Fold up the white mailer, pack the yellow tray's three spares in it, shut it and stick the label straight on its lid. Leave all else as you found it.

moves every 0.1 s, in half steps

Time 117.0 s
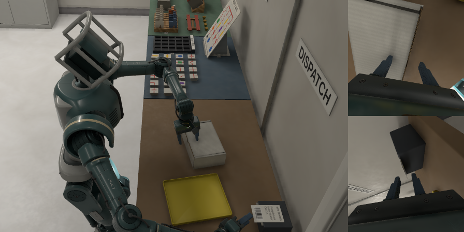C541 R583785435577513563483598500030e470753411 L529788539514599503403514479070e495731607

L500510500
hold
L500510502
hold
hold
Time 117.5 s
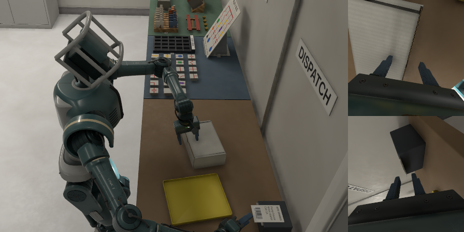C541 R582785435577513563483599500030e470753411 L529788539515599503403515479070e495731608

R519498516500500500496 L500480500500500502495
R533496529e530496519 L500454500
R530494527500500500495 L502450500500500502495
R517494514500500500495 L500466502500500502495
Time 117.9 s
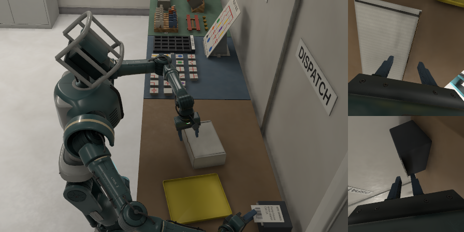C541 R588784440577513563483599500025e475753414 L529781539514599503403514479065e495728608

R507498507 L500482500
R502500502500500500495 L500496500500500500495
R500500500
R500500500500500500495 L500500500500500500495
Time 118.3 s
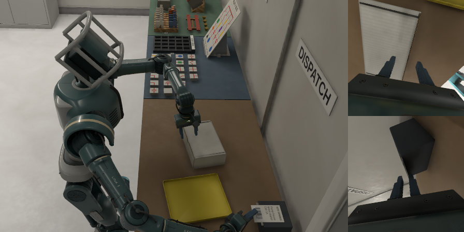C541 R588784440576513563483599500016e476753415 L529779539513599503403514479055e495726608

hold
R500500500500500500497 L502500500500500500495
hold
R500500500500500500497 L500500500
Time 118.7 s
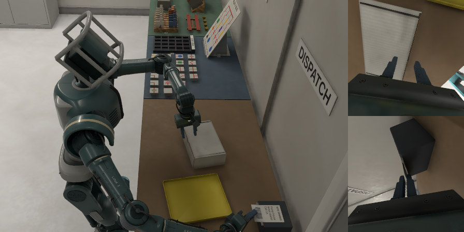C541 R589784440576513563483599500006e476753415 L529779539513599503403514479045e495726608

hold
R500496500 L504500504500500500495
R500482500 L520496522500500502500
R500466500 L540492542500500504495
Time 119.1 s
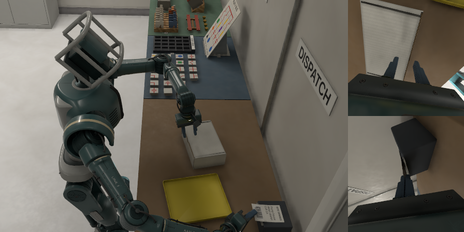C541 R589782440576513563483599500000e475752414 L530778541513599503403513479040e495726609

R498448500 L549492553497500506500
R500434500 L547492553497502506495
R500428498 L547492553499502506500
R500434500 L549492553500500504495
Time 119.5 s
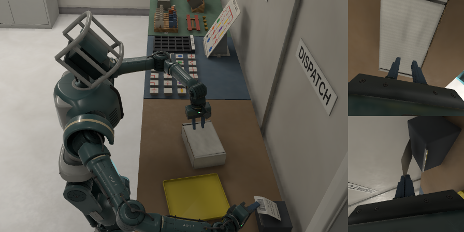C541 R588769440576513563483599500000e473745410 L541777553508600502402508480030e494725613

R500460500 L549492553500500504500
L545492549500500504495
L527494529
L507498509500500502495
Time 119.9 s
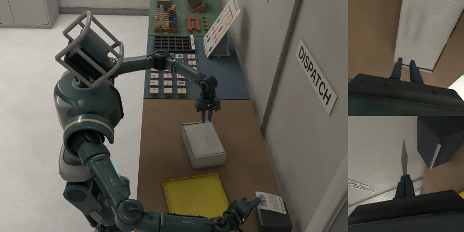C541 R588764440576514563483598500000e472743408 L550775562505600501402505479020e493725614

hold
L500500500500500500495
hold
L500502498500500498497
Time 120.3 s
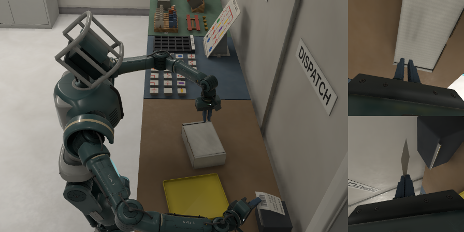C541 R588764440576513563483599500000e473743408 L550775562505600501402505479010e494724613

hold
R497500506 L500500500500500500497
R478500542500498502500
R458500578500496504500
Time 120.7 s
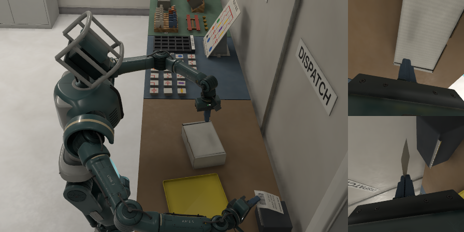C541 R587764444576514564482598500000e471743407 L550775562505600501402505479000e493725614

R448500595500494504500
R446502597500494504500
R446502597500494504500
R446502597500492504500
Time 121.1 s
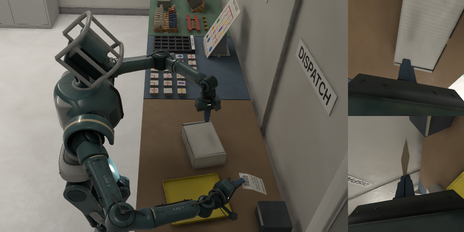C541 R575764466573516566479598499000e466741404 L550775562505600501402505479000e493725613

R448500597500492504500
R448500599500494504500
R448500597500494504500
R448502597500494504500
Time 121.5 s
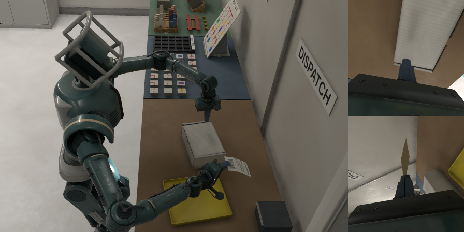C541 R564764487569519570476597497000e467739404 L550775562505600501402505479000e493725613

R448502597500494504500
R446502597500494504500
R446500595500494504500
R448502597500492504500
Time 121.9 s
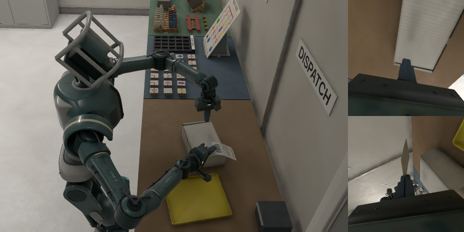C541 R552765509566521572474596496000e475737409 L550775562505600501402505479000e493725613

R448502597500492504500
R448502595500494504500
R446502595500494504500
R449510591500494504500 L500500496
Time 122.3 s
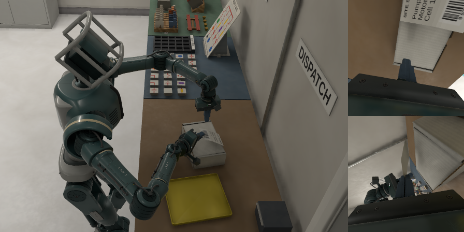C541 R541765531561523576471595494000e486739418 L550775562505600501402505479000e493725613

R463542567 L505504472
R480574536500498502500 L511508447
R493566513 L514512435
R498540502 L512514437
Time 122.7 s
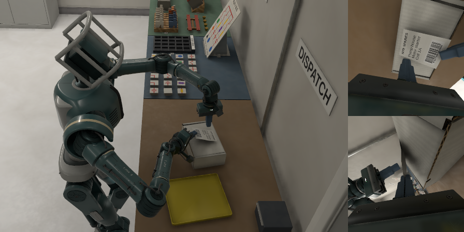C541 R536777541559524577470595494000e489750426 L552776553505600501402505480000e496725605

R500518500 L509528453
R500506500 L507544471
L503544486
L500534496
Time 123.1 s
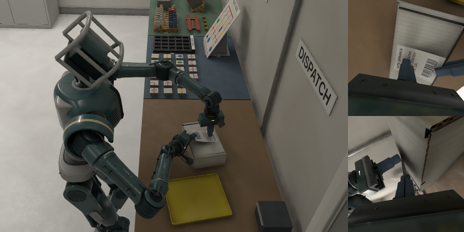C541 R536780541559524577470595494000e488752426 L554785545505600501402505479000e498729597

L500518500
hold
hold
hold
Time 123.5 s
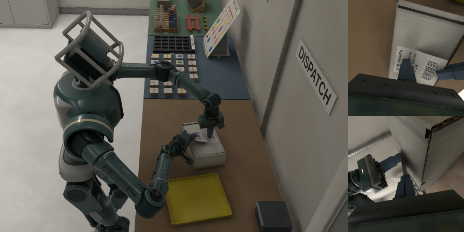C541 R536780541559524577470595494000e488752427 L554786545505600501402505479000e498730597

R498498500500500500512
hold
hold
hold
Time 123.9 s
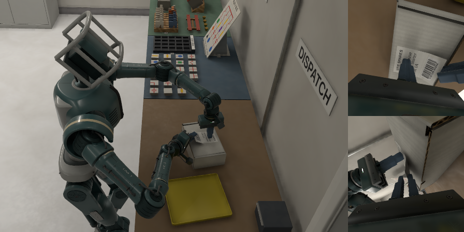C541 R535779541559524577470595493012e488751426 L554786545505600501402505479000e498730597

R495500489
R481498472
R468486455500500500528 L498500500
R461468444 L494486499
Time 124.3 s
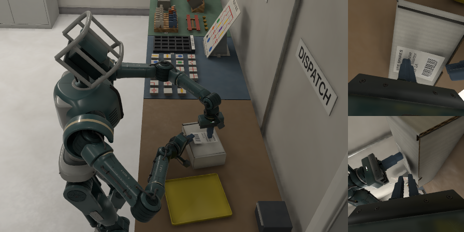C541 R531778535559524577470595493016e484750421 L554786545505600501402505479000e498730597

R470454437 L480480496
R485450430 L459484492
R499450428 L457504492
R505452426 L476526496
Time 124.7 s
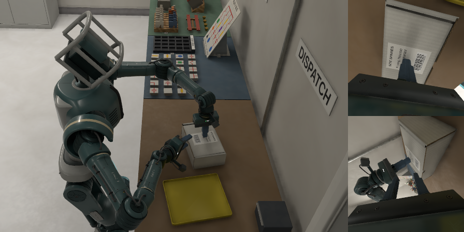C541 R527768520560524577470595493040e473739407 L547784544506600501402506479000e497729602

R509452427 L492530499
R509452427
R508462442 L496502500
R505482474 L492486497
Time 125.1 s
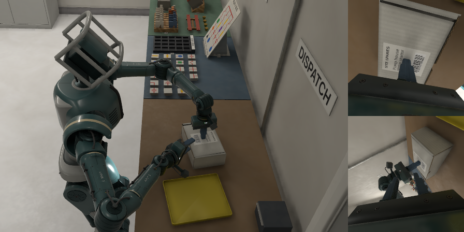C541 R528758505559524577470595494040e459729399 L545786544506600501402506479000e497730602

L478478496
L457484492
L453504489
L473524493
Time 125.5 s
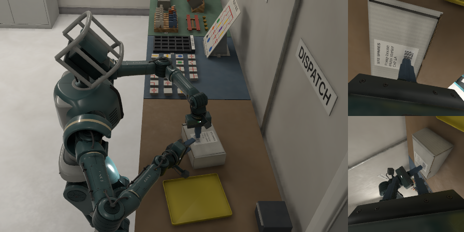C541 R528757504559524577470595494040e459728399 L538784542506600501402506479000e496729605

L492528499
L500516500
hold
hold
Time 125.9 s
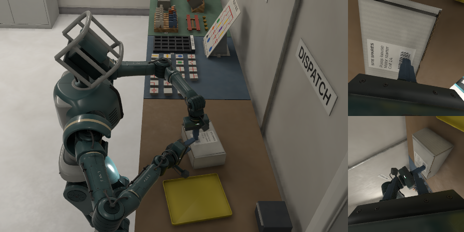C541 R528757504559524577470595494040e459728399 L537786542506600501402506479000e496731606

hold
hold
R502502498
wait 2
R502502500
hold
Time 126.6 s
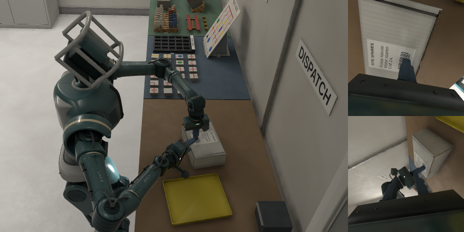C541 R528757504559524577470595494040e459728399 L537786542505600501402506479000e496731605

hold
L502470502502500496540
L499434510503500492540
L487430533501500488540
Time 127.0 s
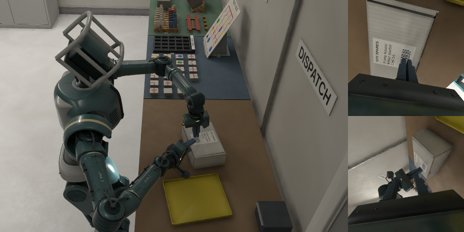C541 R529758504559524577470595494040e459728399 L537780543508600502402509480007e496727607

L472450558501500488540
L467466575503500490534
L464476579503500490500
L462478579503500490500
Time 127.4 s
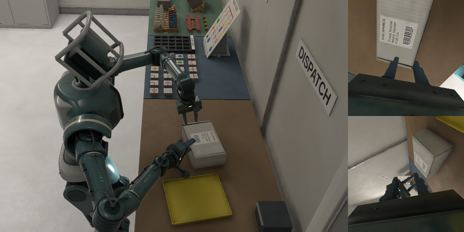C541 R529758504559524577470595494040e459728399 L530771558518598504404518480043e489723623

L462480579503500490500
L462480579503500492500
L465480573503500492500
L477488546
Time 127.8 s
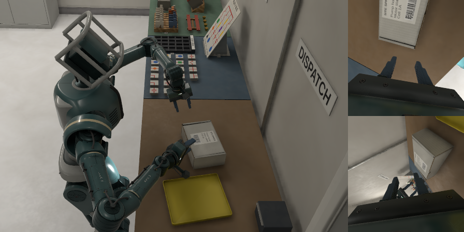C541 R529757504559524577470595494040e459728399 L522766575525597505405525480050e477721639

hold
hold
hold
hold
